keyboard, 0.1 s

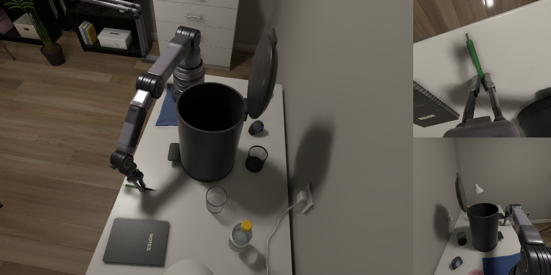R -233 918 438, 17 98 -3, 17 0 99, 9. Camera 937, 3 79 61, 100 -4 0

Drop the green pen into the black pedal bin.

> r13 x2
